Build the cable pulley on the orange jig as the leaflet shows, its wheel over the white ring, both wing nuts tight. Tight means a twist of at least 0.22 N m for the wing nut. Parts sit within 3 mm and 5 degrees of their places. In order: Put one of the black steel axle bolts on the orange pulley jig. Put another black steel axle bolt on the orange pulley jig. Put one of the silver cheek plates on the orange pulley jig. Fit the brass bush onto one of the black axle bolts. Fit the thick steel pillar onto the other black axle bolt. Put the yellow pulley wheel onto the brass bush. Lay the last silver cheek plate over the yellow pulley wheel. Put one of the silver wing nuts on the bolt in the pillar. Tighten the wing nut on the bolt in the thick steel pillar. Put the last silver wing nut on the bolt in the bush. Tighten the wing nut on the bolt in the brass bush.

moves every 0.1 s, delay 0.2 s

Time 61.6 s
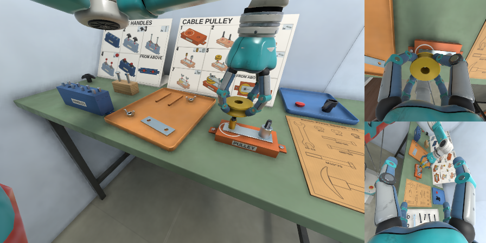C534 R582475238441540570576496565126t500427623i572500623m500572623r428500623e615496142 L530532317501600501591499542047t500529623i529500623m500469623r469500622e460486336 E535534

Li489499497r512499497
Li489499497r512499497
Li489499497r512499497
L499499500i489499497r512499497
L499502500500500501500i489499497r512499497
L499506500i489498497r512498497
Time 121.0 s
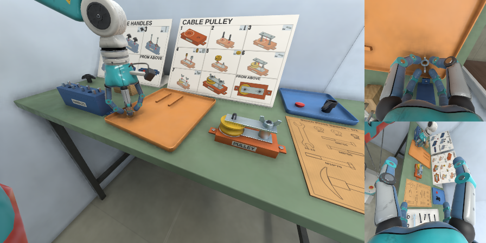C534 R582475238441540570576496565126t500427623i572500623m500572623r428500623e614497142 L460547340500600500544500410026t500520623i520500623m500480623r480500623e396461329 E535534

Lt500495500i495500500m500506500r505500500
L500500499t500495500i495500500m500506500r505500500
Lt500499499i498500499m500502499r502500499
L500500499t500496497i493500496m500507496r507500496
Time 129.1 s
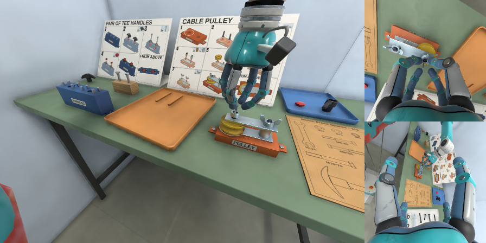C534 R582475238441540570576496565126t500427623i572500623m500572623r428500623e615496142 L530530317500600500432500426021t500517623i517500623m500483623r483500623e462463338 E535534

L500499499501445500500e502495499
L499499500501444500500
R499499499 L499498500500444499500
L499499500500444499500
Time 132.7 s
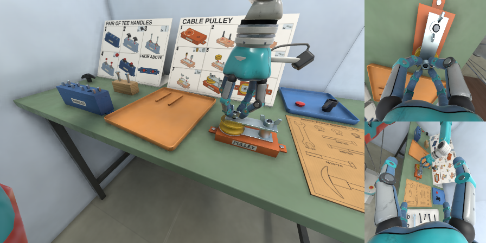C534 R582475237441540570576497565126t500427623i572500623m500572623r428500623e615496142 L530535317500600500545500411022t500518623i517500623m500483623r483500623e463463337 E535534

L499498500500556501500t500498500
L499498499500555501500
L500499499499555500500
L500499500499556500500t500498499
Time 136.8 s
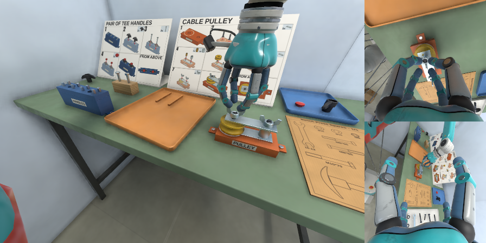C534 R582475237441540570576496565126t500427623i572500623m500572623r428500623e615496142 L530531317500600500486500599021t500517623i517500623m500482623r483500623e464455336 E535534

L500503500500543500500
L500499500500554500500
L500499499500556500500
L499499499500556500500e500500500
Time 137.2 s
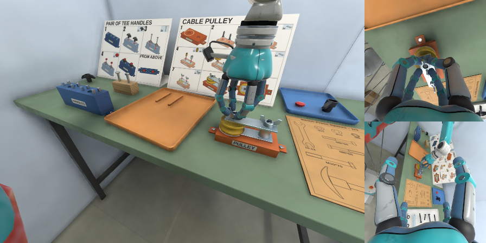C534 R582475238441540570576496565126t500427623i572500623m500572623r428500623e615496142 L530536317500600500508500600021t500517623i517500624m500482623r483500623e464458336 E535534

L499498500500556500500
L499498500500556500500i500500499
L499499499500556501500r501500500
L500499499500556501500
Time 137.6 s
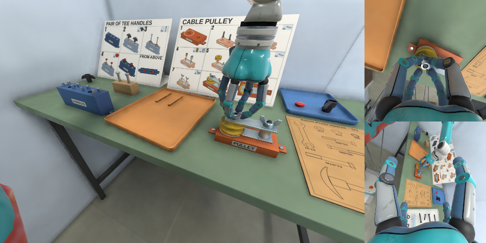C534 R582475238441540570576496565126t500427623i572500623m500572623r428500623e615497142 L530536317500600500579499561021t500517623i517500624m500482623r482500623e464459337 E535534

L500499499499556500500
L499498500499555500500
L499498500500556500500
L499499500500556500500i499500500r501500500
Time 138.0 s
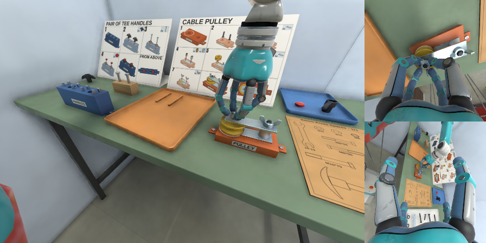C534 R582475237441540570576496565126t500427623i572500623m500572623r428500623e614497142 L530536317500600500599500483021t500517623i518500623m500482623r483500623e464461337 E535534

L499499499500556500500e501499500
L499498500500556500500
L500498500500556500500
L500499500499556500500i498500500
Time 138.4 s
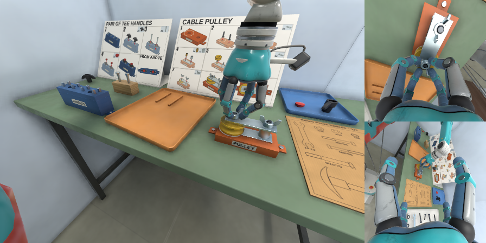C534 R582475238441540570576496565126t500427623i572500623m500572623r428500623e615497142 L530536317500600500554500416021t500517623i518500623m500482623r483500623e464461337 E535534

L500499500499556500500
L499499500500555500500
L499499500500556500500
L499499499500556500500i498500499
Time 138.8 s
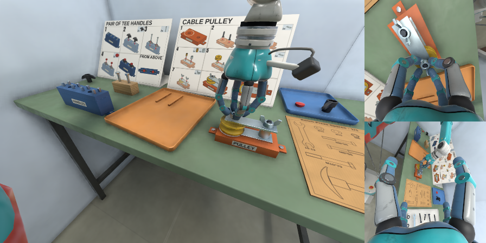C534 R582475237441540570576496565126t500427623i572500623m500572623r428500623e615497142 L530536317500600500474500403021t500517623i518500624m500482623r483500623e463462337 E535534

L500499499500556500500
L500498499500556500500e500498500
L499497500500552500500
L499489500500533501500
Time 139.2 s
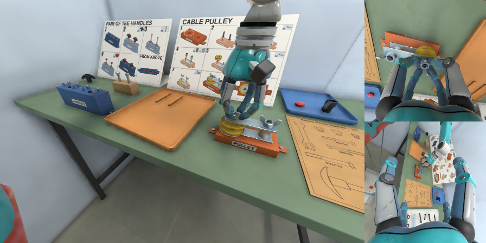C534 R582475238441540570576496565126t500427623i572500623m500572623r428500623e615497142 L530536317501600500411500454021t500517623i517500623m500482623r483500623e463463337 E535534

L499482499i498500499r500500499
L500485499
hold
L500499500500500500500i501500500r499500500
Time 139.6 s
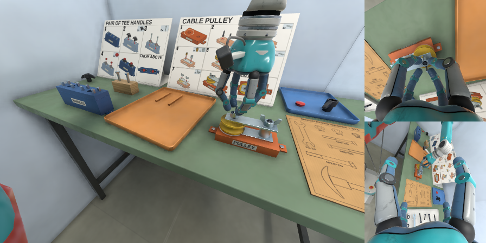C534 R582475237441540570576497565126t500427623i572500623m500572623r428500623e615496142 L530532317500600500400500502021t500517623i517500623m500482623r483500623e463460337 E535534

hold
L499499499500496500500
L499499499500477500500
L499499500500456499500
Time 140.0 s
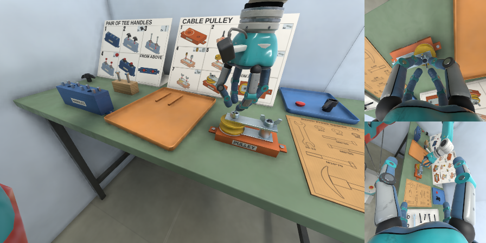C534 R582475238441540570576496565126t500427623i572500623m500572623r428500623e615496142 L530531317500600500400500502021t500517623i516500623m500482623r483500623e463460337 E535534

L500499500501447499500
L500498499501445500500e502496499
L500498499500444500500
L500499500500444500500
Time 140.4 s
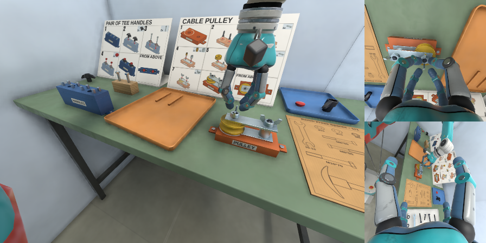C534 R582475237441540570576496565126t500427623i572500623m500572623r428500623e615496142 L530531317500600500413500450021t500517623i517500623m500482623r483500623e462460337 E535534

L499500500500445500500e501495499
L500498499500445499500
L500497499501444500500
L499498499500444500500
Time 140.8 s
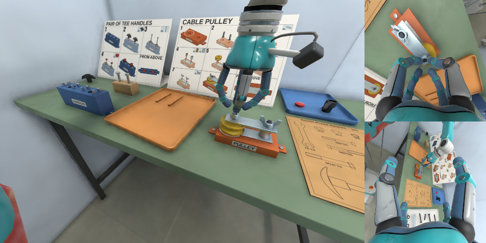C534 R582475238441540570576496565126t500427623i572500623m500572623r428500623e615497142 L530531317500600500478500403021t500517623i517500623m500482623r483500623e463458337 E535534

L499499500500444500500
L499499500500444500500
L500499499501445500500
L500499499501445500500e503493498
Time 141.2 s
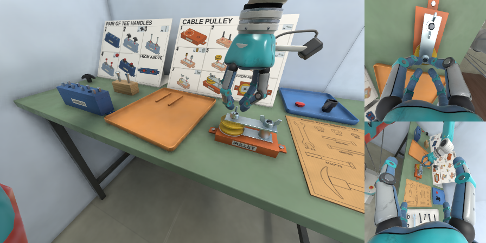C534 R582475237441540570576496565126t500427623i572500623m500572623r428500623e615497142 L530531317500600500557500418021t500517623i517500623m500482623r483500623e463457337 E535534

L500499500501444500500
L500498500501444499500
L499499499500445499500
L499498500500445500500
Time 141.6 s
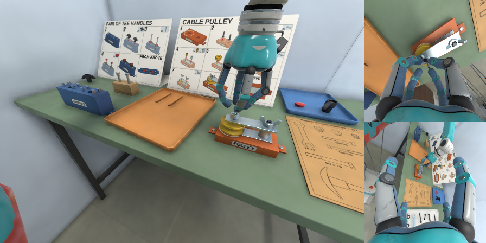C534 R582475238441540570576496565126t500427623i572500623m500572623r428500623e615497142 L530531317500600500599500487021t500517623i517500623m500482623r483500623e464455336 E535534

L500498500500444500500
L500499499501444500500e503495498
L499499499500444500500
L499499499500444500500
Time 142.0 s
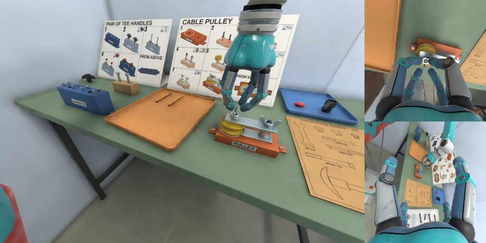C534 R582475238441540570576496565126t500427623i572500623m500572623r428500623e614497142 L530531317500600500577500564021t500517623i517500623m500482623r483500623e464454336 E535534

L500498500500445500500e502494498
L500500500500448500500
L500508499501467500500
L499516499501492500500
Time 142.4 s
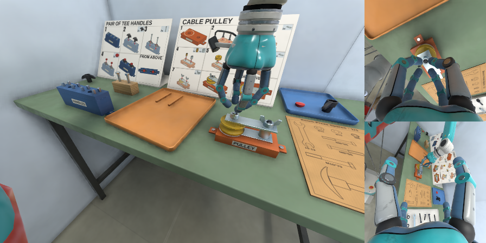C534 R582475238441540570576496565126t500427623i572500623m500572623r428500623e615497142 L530531317500600500505500600021t500517623i517500623m500482623r483500623e465451335 E535534

L499513500500521500500
L500504500499544500500
L500499499500554500500
L499499499500555500500m500501500e501502500
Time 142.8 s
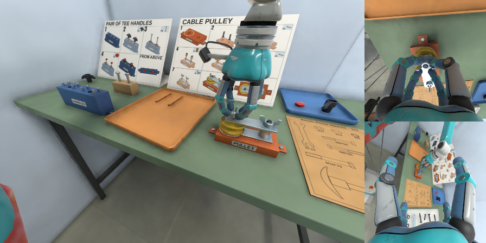C534 R582475237441540570576496565126t500427623i572500623m500572623r428500623e615497142 L530536317500600500482500598021t500517623i517500623m500482623r483500623e466454335 E535534

L499498499500555500500
L500498500500556500500m500501500
L499499500500556500500
L499499500500556500500
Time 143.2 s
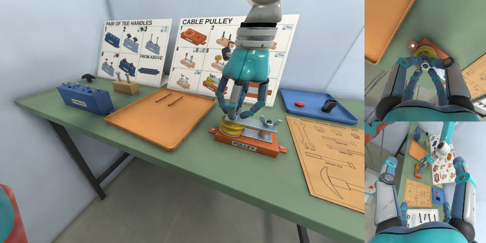C534 R582475238441540570576496565126t500427623i572500623m500572623r428500623e615497142 L530536317500600500557500582022t500518623i517500623m500482623r483500623e466455336 E535534

L499499499500556500500
L500499499500556500500m500501500
L500498500500555500500
L500498500500555500500t500499499
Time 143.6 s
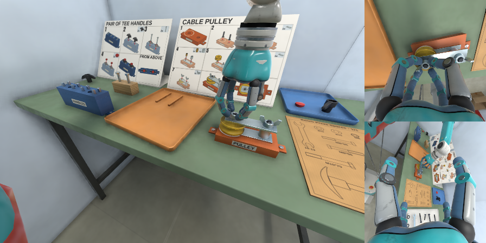C534 R582475237441540570576496565126t500427623i572500623m500572623r428500623e615497142 L530536317500600500600500503022t500518623i517500623m500483623r483500623e465457336 E535534

L499499500500556500500e500500500
L499499499500556501500t500498499
L500498499500556501500
L500499499499556500500
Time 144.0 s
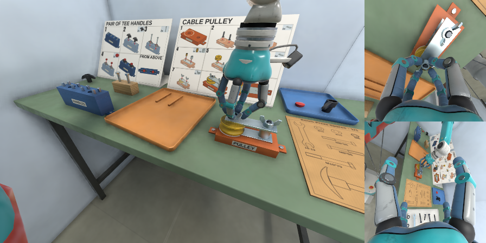C534 R582475238441540570576496565126t500427623i572500623m500572623r428500623e615497142 L530537317501600500570500429022t500518623i517500623m500483623r483500623e464459336 E535534

L499499500499556500500m500501499
L499498500500555500500
L500498499500555500500
L499498499500556500500
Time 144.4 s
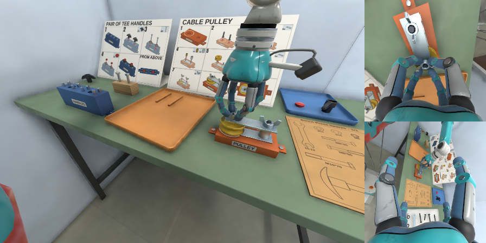C534 R582475238441540570576496565126t500427623i572500623m500572623r428500623e614497142 L530537317500600500495500400021t500517623i517500623m500483623r483500623e464460337 E535534

L499499500500556500500
L500499500500556500500t500499500e502500500
L500498500500556501500
L500496500500552501500
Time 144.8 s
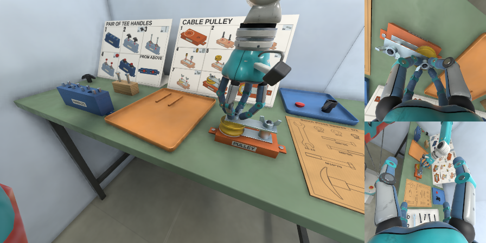C534 R582475238441540570576496565126t500427623i572500623m500572623r428500623e614497142 L530537317500600500423500436021t500517623i517500623m500482623r483500623e463462337 E535534

L499489499500532500500
L499482499500512500500
L500486499
L500494499
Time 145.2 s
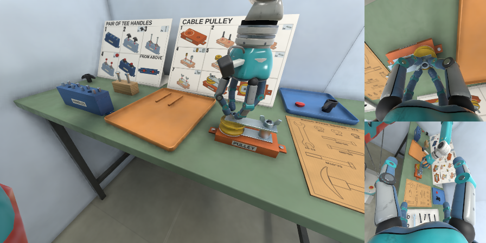C534 R582475238441540570576497565126t500427623i572500623m500572623r428500623e615497142 L530535317500600500400500499021t500517623i517500623m500483623r483500623e463461337 E535534

Lt500501500m500500501
Lm500499500
L499499500500496499500
L499499500500477499500
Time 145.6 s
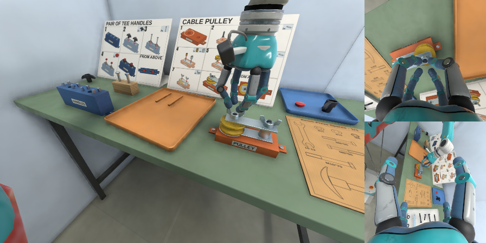C534 R582475238441540570576496565126t500427623i572500623m500572623r428500623e615497142 L530531317500600500400500502020t500517623i517500623m500483623r483500623e463459337 E535534

L499499500500456500500
L500499499500446500500e501495499
L500499499500445500500
L500498499500445500500
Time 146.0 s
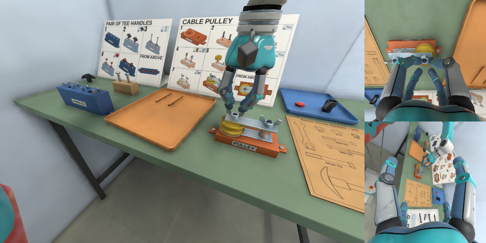C534 R582475238441540570576496565126t500427623i572500623m500572623r428500623e615497142 L530531317500600500405500469021t500517623i517500623m500483623r483500623e463459337 E535534

L499499500500444500500
L499499500501444500500
L500499499501444500500e501495499
L500498499500445500500
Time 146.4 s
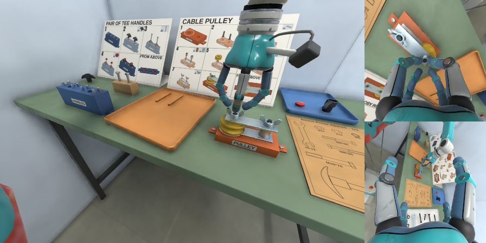C534 R582475237441540570576496565126t500427623i572500623m500572623r428500623e615496142 L530531317500600500468500405021t500517623i517500623m500483623r483500623e463457337 E535534

L500498500500444499500
L499499500501444499500e500494499
L499499499500444500500
L500499499500445500500
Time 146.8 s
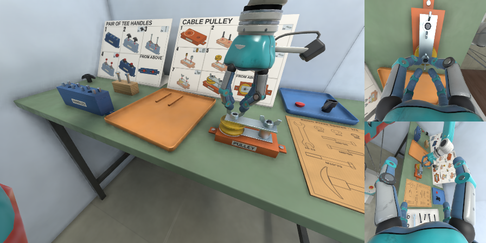C534 R582475238441540570576496565126t500427623i572500623m500572623r428500623e615497142 L530531317500600500549500413021t500517623i517500623m500483623r483500623e464456336 E535534

L500499500500445500500
L499498500501444500500e502493498
L499498499501444500500
L500498499500444500500
